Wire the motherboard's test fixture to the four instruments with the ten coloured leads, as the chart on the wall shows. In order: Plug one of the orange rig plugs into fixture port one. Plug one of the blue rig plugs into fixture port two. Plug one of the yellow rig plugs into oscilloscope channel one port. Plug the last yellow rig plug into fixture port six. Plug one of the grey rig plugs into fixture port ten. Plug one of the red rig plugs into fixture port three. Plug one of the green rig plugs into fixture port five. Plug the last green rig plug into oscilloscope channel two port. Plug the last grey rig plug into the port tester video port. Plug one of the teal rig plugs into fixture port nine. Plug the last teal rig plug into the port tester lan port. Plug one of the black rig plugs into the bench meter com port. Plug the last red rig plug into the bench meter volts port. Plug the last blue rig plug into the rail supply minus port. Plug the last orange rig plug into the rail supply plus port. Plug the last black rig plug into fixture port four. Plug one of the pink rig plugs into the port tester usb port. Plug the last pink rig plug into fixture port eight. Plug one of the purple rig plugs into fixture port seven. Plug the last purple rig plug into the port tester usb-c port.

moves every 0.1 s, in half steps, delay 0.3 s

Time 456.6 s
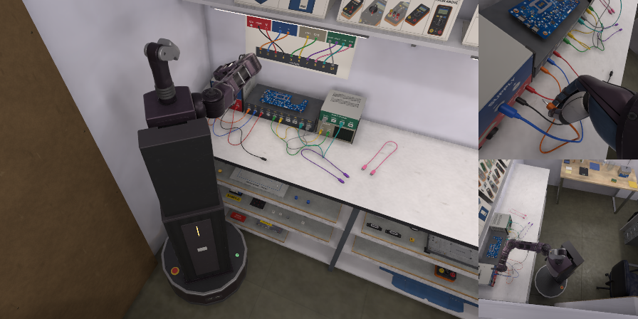C550 R473803609469590531580542458006t514529604i516549606m502547606r489541602l477542592e500715563

R511498526
R506498515
R503498507
R502498506
R504498505
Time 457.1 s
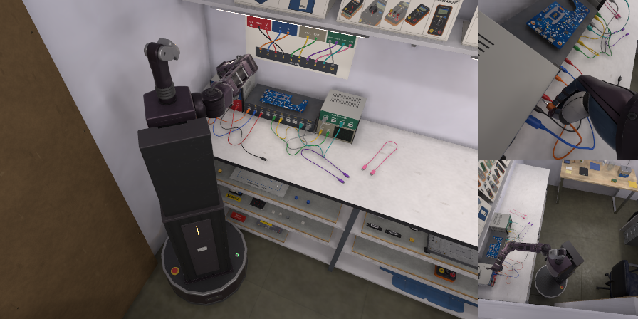C550 R477802620469590532581542460006t514529604i516549606m502547606r489541602l477542592e496718565

R505500502
R504500500
hold
hold
R505500502t503530485i501480491m502491495r500498500l500499500
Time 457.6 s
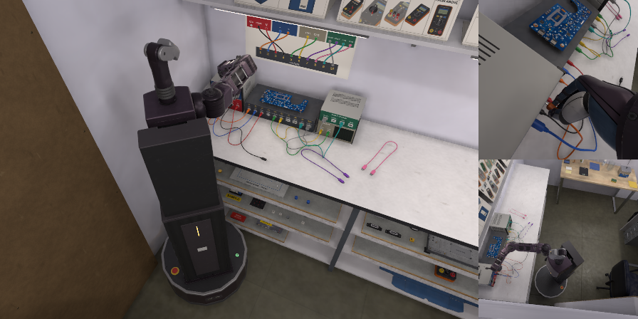C550 R478802622469589532581543460006t513529605i516548606m502547606r489542602l477542592e496718565

R507500506t504534482i500478490m502489495
R509500511t504535481
R511500515t505535481i500478490
R509500516
R507498517r502493496
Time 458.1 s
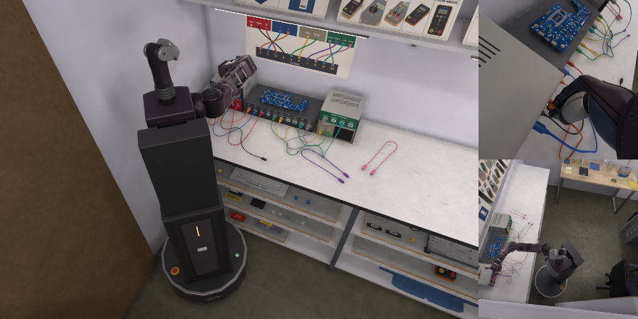C550 R479802622469590532581542460006t513529605i517548606m504548606r489542603l477541592e496719565

R507498517
R508498518
hold
hold
hold
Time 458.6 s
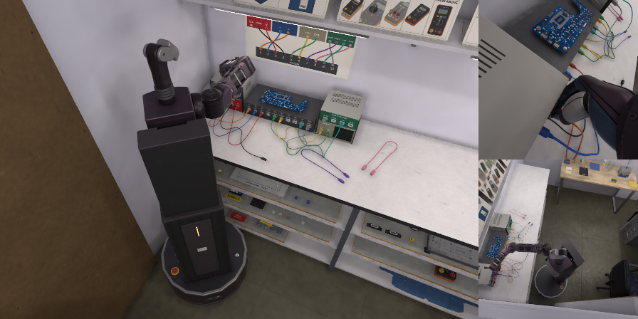C550 R480803624469590531581542460006t511529605i518547606m505547606r489542603l477541592e494720565

R502498504t505533483i499481491m499490494r501497498l499501500
R498498494t503517493i500494496m499499497r500506500l498507501
R497498493t502497499i501511500m499509499r500511500l499516501
R496498491t501489500i501511499m500509500r500514500l500517500
R497494488t501487501i500513500m500511500r501511499
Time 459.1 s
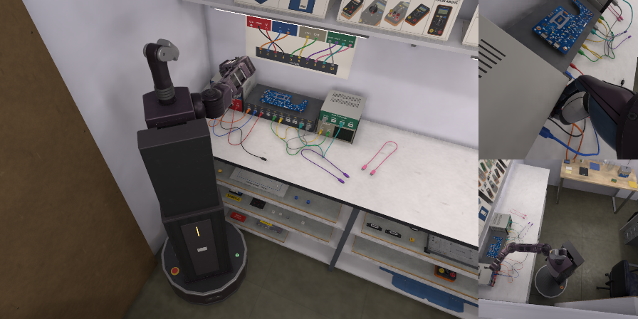C550 R480803624469590532581542460006t511529605i517547606m504548606r489543603l477542592e494720565

R497490488i500507500r500509499l500508499
R498482486t500496500i500503500m500504500r500505500l501505499
R499474483t500500499m500501500
R493468473t500501500i500499500
R482468458
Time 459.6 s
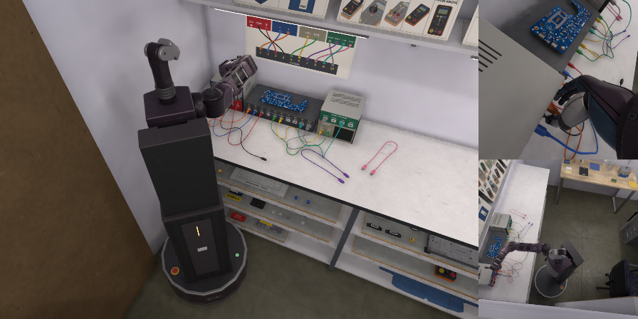C550 R480802622469589532581542460031t513517605i518561606m503561605r490559602l476561592e496718565

R472470434491510499500
R469474411481522502500
R478488388467544505500
R493502372457562507500e530494483
R514518364455572506500e536496478
